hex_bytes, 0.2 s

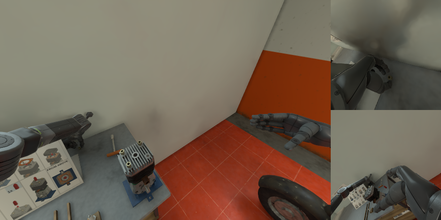R 304 267 252, -97 17 -14, -14 6 99, 96, tips 15 -12 123, 21 106 124, 4 106 125, -13 107 122, -28 104 102. L -506 606 452, 0 100 0, 100 0 -5, 26, tips 15 -26 124, 23 -67 125, 6 -67 125, -10 -41 66, -22 -39 59. Base. Camera 637, 0 61 79, 100 0 0

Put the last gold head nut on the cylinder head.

8008008008008008000008008008008008008008008008008008008008008008007FB801884800800800BA6800800800800800800800800800800800800800800800800800800
